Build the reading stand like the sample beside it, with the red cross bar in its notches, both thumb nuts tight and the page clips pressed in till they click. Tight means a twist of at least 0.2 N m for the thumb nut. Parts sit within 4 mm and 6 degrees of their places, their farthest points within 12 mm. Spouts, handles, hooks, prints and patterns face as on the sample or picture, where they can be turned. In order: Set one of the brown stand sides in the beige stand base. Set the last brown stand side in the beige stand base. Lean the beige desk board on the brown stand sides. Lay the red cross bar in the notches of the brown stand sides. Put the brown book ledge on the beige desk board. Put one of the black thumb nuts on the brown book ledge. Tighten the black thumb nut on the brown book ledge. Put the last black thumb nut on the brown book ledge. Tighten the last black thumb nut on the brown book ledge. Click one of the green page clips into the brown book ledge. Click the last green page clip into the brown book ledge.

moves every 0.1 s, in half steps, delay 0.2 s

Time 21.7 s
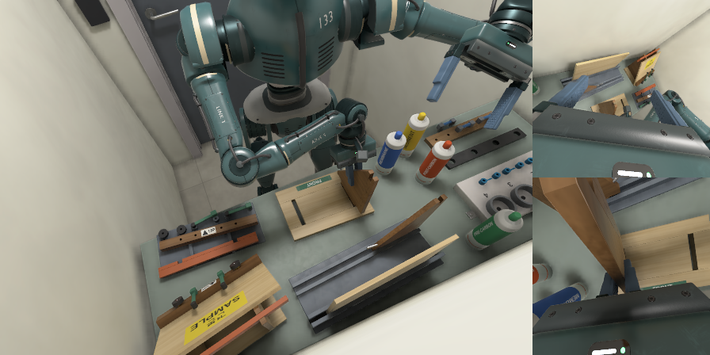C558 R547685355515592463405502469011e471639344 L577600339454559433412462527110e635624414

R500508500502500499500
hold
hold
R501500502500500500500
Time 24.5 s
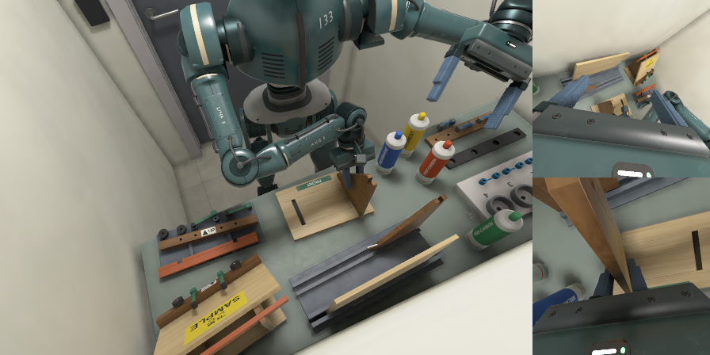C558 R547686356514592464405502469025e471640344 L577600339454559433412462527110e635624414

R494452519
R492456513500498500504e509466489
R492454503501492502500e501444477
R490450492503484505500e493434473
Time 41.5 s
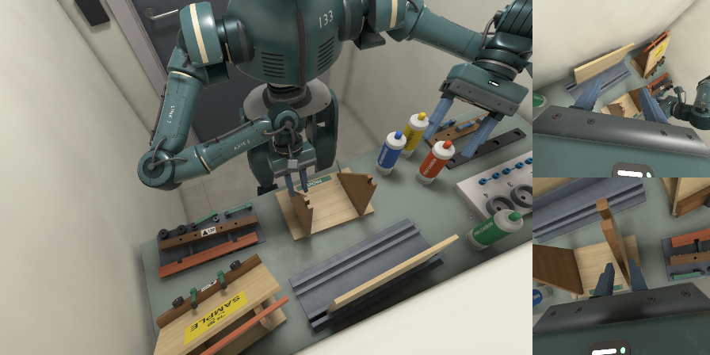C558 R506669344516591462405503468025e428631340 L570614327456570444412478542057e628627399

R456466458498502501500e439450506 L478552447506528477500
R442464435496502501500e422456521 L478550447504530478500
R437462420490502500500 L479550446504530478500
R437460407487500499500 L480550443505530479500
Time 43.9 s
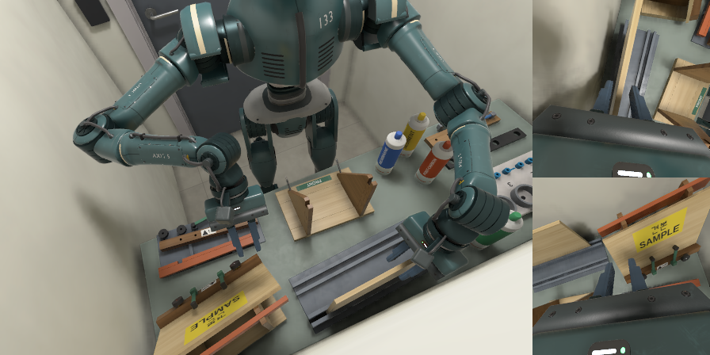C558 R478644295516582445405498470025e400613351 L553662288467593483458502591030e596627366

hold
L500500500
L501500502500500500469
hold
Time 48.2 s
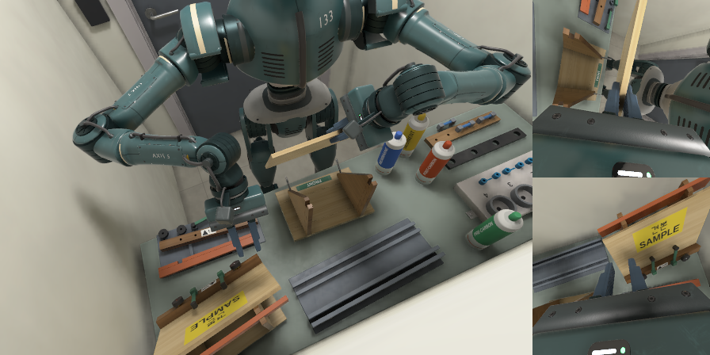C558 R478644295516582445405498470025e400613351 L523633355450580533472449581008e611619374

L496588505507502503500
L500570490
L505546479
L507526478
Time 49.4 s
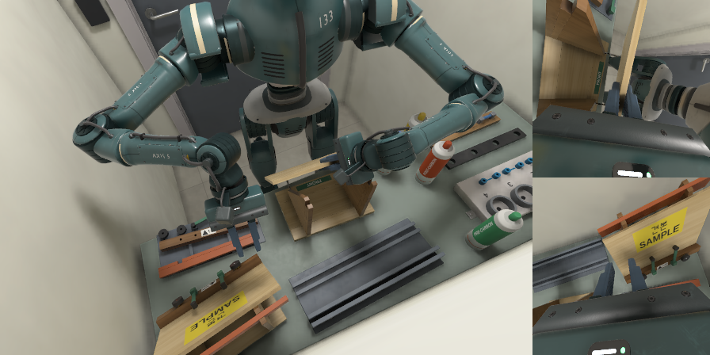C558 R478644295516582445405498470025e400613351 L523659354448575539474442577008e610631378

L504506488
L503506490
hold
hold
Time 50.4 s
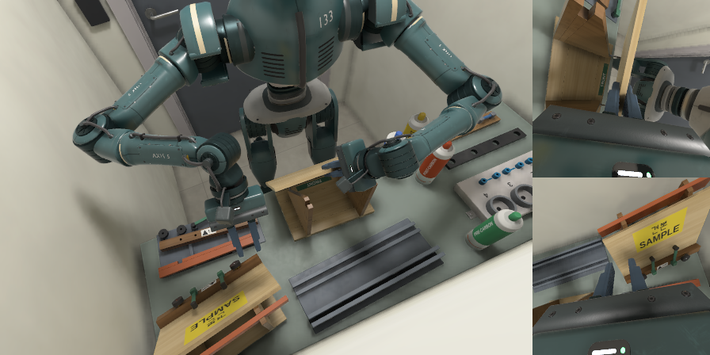C558 R478644295516582445405498470025e400613351 L523661351447575539474442577008e609631377

L508516477
L509518474
L508516477
L506512481
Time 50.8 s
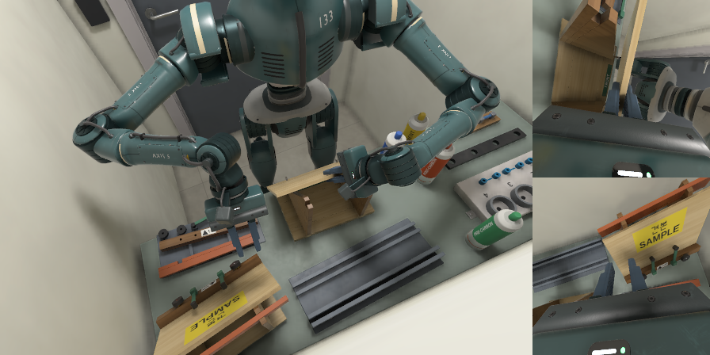C558 R478644295516582445405498470025e400613351 L525664347447575539474442577008e608632377

L505508487
L503506490
hold
hold
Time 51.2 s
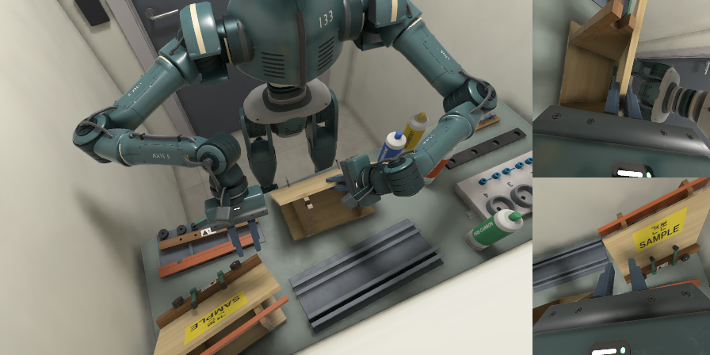C558 R478644295516582445405498470025e400613351 L526666344447575539475442577008e607633376

hold
L502502499500498500513
R500500500
hold
hold
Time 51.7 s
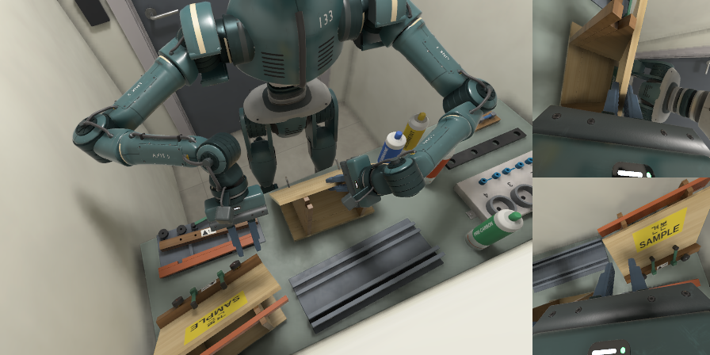C558 R478644295516582445405498470025e400613351 L526666344447575538474442577019e608633376

L500498500
L507490495
L514478488
L523466481
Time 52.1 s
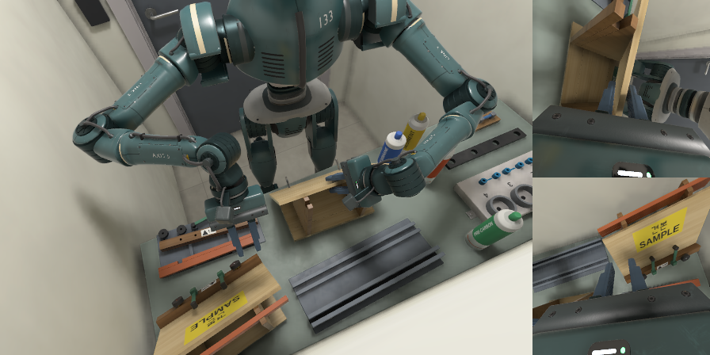C558 R478644296516582445405498470025e400613351 L526666343447575539474442577021e608632376

L531460478
L536460478499498498500
L538464478497494495500
L543470477490486490500
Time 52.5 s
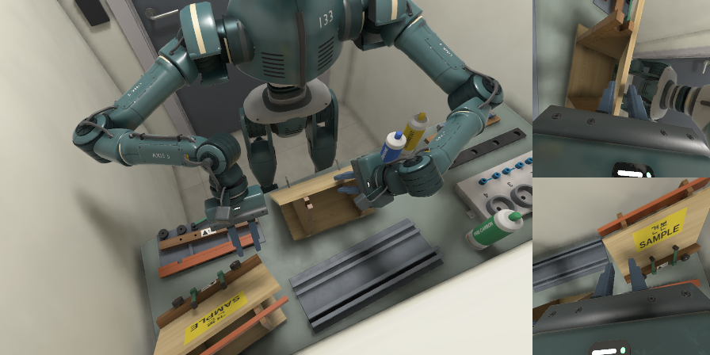C558 R478644296516582445405498470025e400613351 L531659340447575538474442577021e609629376

L550474477486478483500
L554476477482472481500
L557474473480470482500
L557474473479470483500
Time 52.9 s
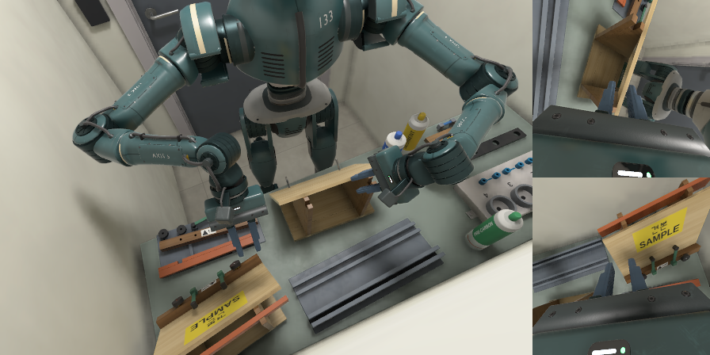C558 R478644296516582445405498470025e400613351 L542652334450584523457453577021e616622379

L557474473480470485500
L558474474480470485500
L559472473480470485500
L559472473479470488500
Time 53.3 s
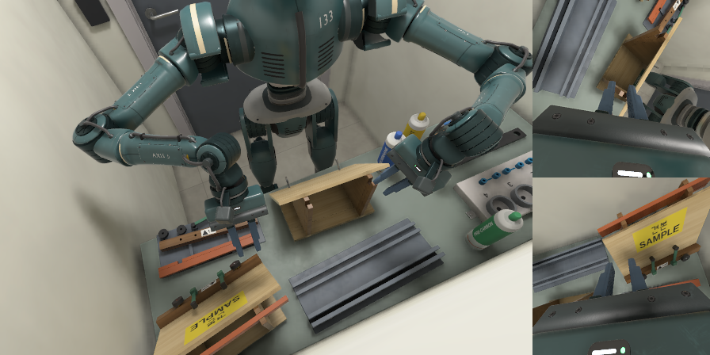C558 R478644296516582445405498470025e400613351 L553647329457590503438468572021e621618384

L558472471478470489500
L558470474476468490500
L558470474477468492500
L556470475478472493500
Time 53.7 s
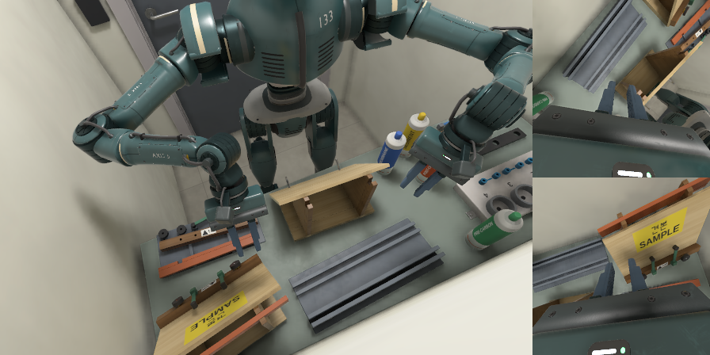C558 R478644295516582445405498470025e400613351 L567640323468592477419487558021e628613393

L551472479481474494500
L543476485485482496500
L530482491490490497500e508486514
L518490495
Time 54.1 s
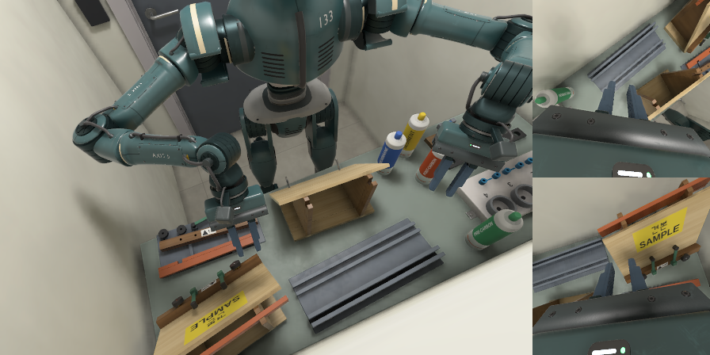C558 R478644296516582445405498470025e400613351 L578634319478589459410497543021e632611399

hold
hold
hold
B496500502
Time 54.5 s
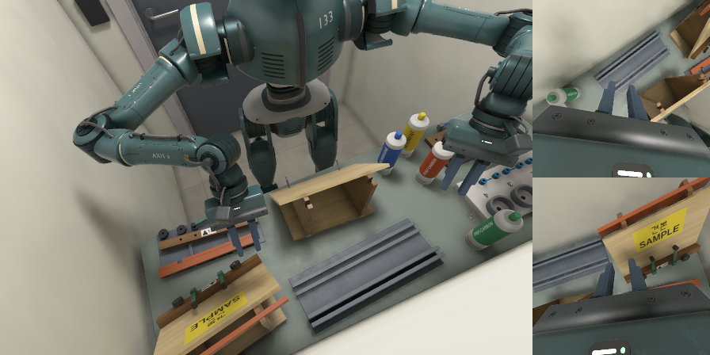C558 R478644296516582445405498470025e400613351 L580633318479588457409499542021e632609400

B486502508
B471504517
B456505525
B446506531
B441506534
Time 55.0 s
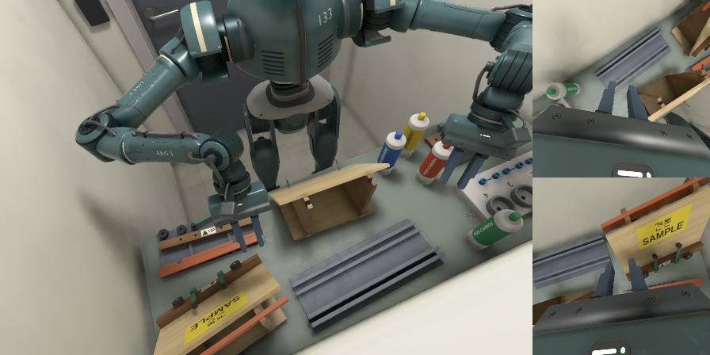C558 R482645302517582446406498467025e403613357 L583634328481588457408499539021e633609416

B441506535
B445506532
B455505527
B468504519
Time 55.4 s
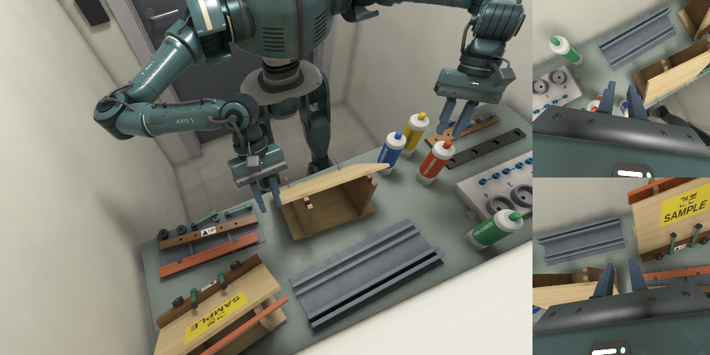C558 R491644323522582447409498459025e407613368 L590633357484588455405499531021e632609444

B483502510
hold
hold
hold
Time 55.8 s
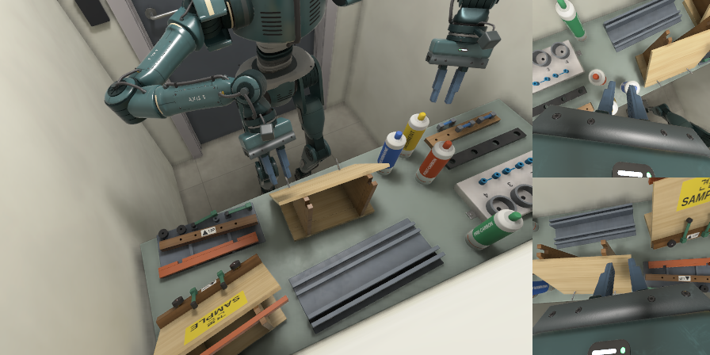C558 R496644337525582448411498454025e409613377 L592633378487588454403499525021e629609467

hold
hold
hold
hold
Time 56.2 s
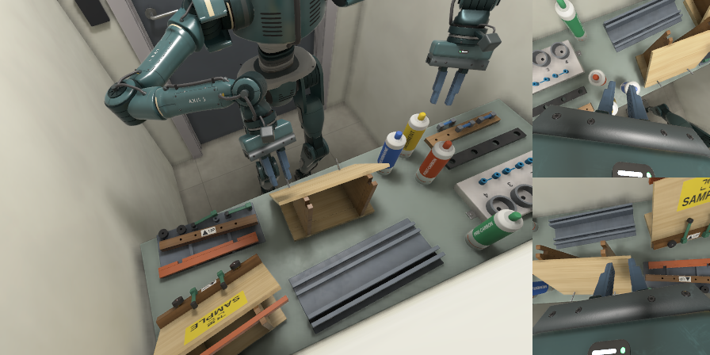C558 R496644336525582448411498454025e409613377 L592633377487588455403499525021e629609466

R489506495501500502516
R478512489501498504500
R460522482499492513500
R448528478501486522500
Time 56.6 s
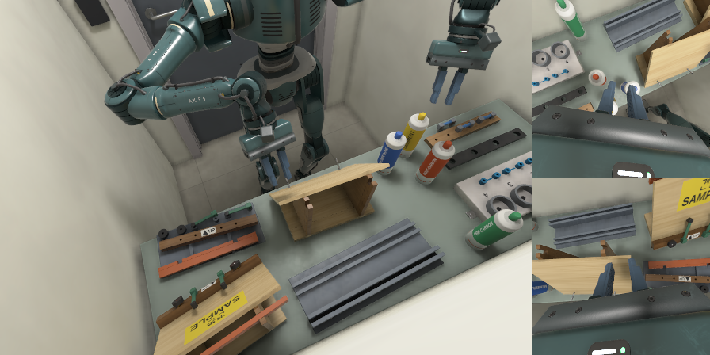C558 R495645336525582449411497454035e408613378 L593633377487588455403499525021e629609466

R442532477502482528500
R442534477502480530500
R442536477502478530500
R443536479505478531500
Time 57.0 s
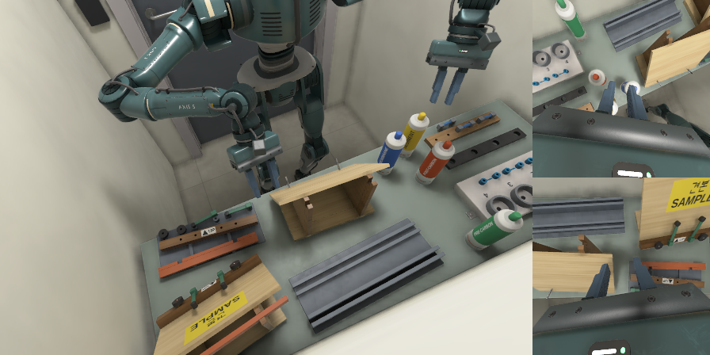C558 R484651331517586451418484445041e404613381 L592633377487588455403499525021e629609467

R443534479505478531500
R443534479505478531500
R442534480506478530500
R443536481508478529500
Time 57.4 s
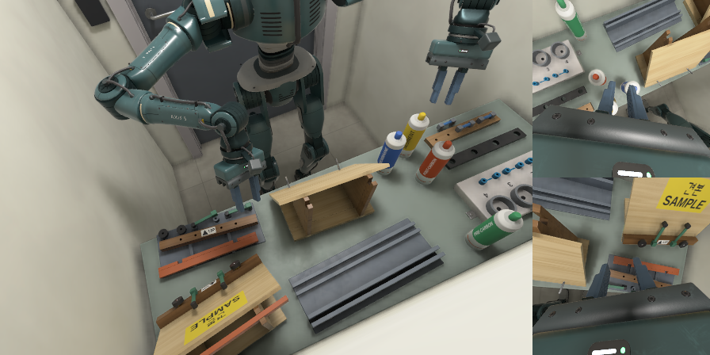C558 R472658326505589454434469432041e401613383 L592633377487588455403499525021e629609467

R445536480509478530500
R445536480509478530500
R445536480510476528500e498498501
R443538481511476526500e497498502
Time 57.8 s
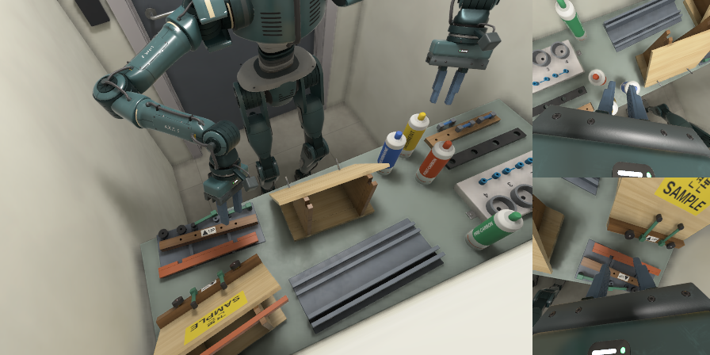C558 R460666322492591459453460421041e400614383 L592633377487588455403499525021e629609467

R445536480512476528500e503500498
R446536482514478527500e507504495
R447536481514478527500e507504495
R446536482516476526500
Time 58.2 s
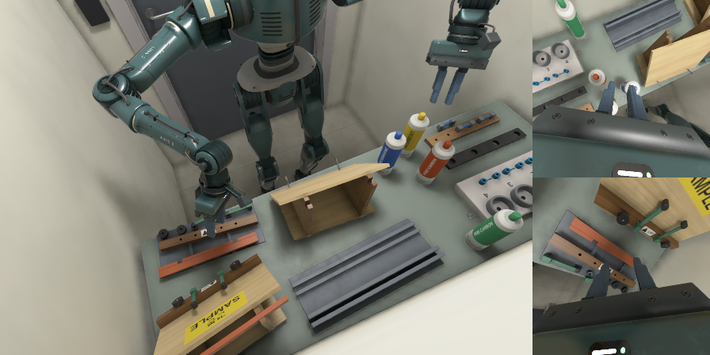C558 R449674318480591464476460412041e401614383 L592633377487588454403499525021e629609467

R446534479516476526500
R446536479517478525500
R446536479519478523500
R446536479519478523500
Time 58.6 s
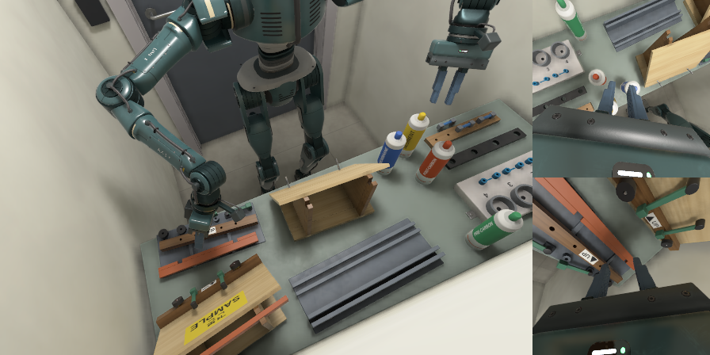C558 R437682314469590470499467405041e403615382 L592633377487588455403499525021e629609467

R446534479518476522500
R448534478519476521500
R447532476520478522500
R450532474521480519500
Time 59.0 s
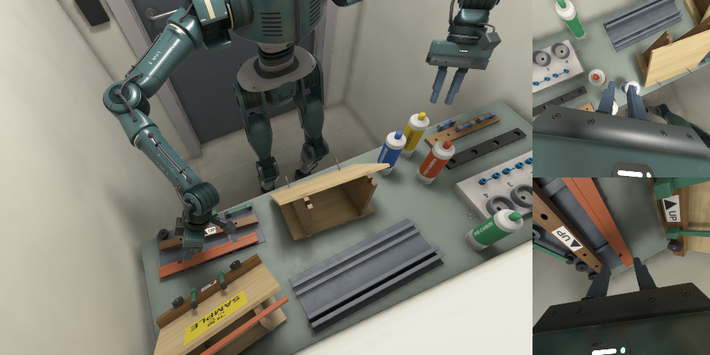C558 R426689309459588475519482404041e406618380 L592633377487588455403499525021e629609467

R454530473515486514500
R461528476509492509500
R471526483
R483522493
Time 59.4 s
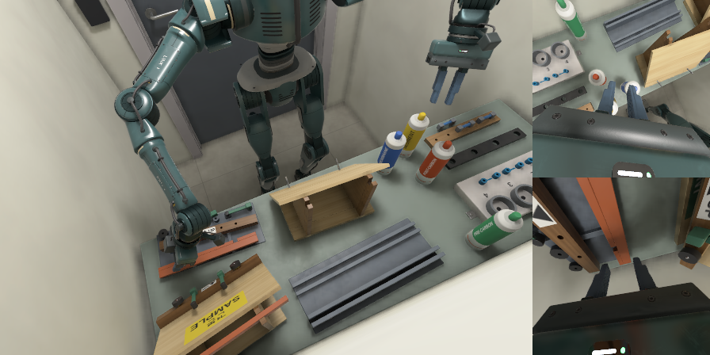C558 R416696304451585481532497405041e413622377 L592633377487588455403499525021e629609467

R492512496
R499504498
hold
hold
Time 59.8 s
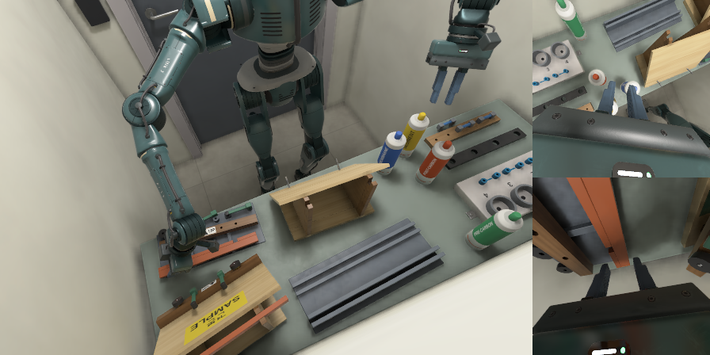C558 R412700302450585481533498406041e414623377 L592633377487588455403499525021e629609467

R492512499
R486524498502500499500
R484530494
R485526493
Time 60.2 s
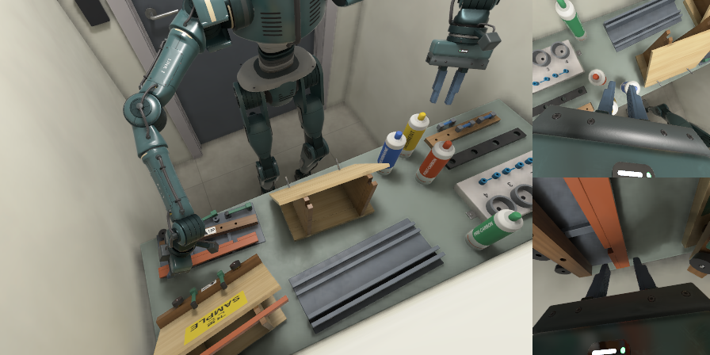C558 R411702302450585481533498406041e415625377 L592633377487588455403499525021e629609467

R490518497
hold
hold
R500498500500498500460
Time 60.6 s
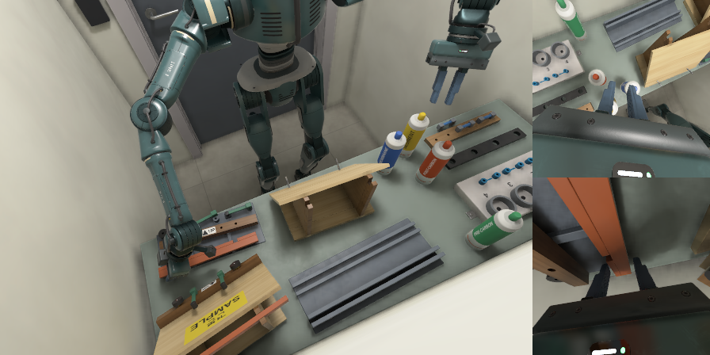C558 R409706301451585482533499406041e417627376 L592633377487588455403499525021e629609467

R500498500500500500460
R500500500500500500460
hold
hold
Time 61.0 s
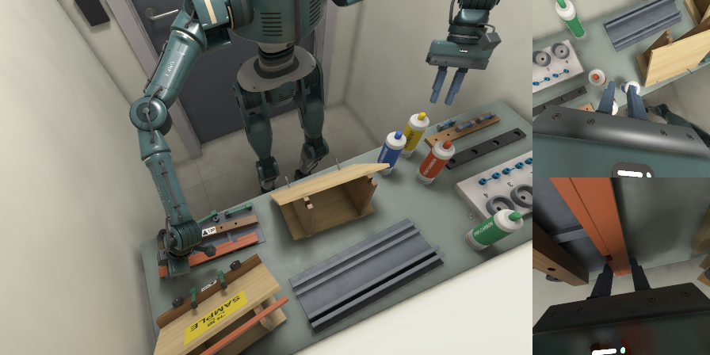C558 R409706301451585481533498406029e417627376 L592633377487588455403499525021e629609467

hold
R500500500
R500494500
R500484500
R500466500e486476500
R500452500e480468502
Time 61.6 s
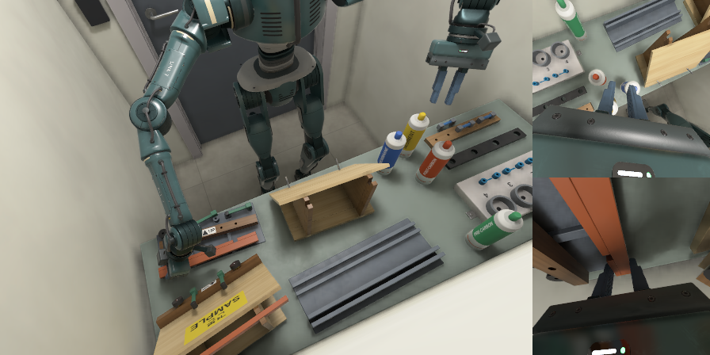C558 R409705301451585481533499406028e416626377 L592633377487588455403499525021e629609467

R500446500e480470502
R498450501e481474504
R500462500
R500476500
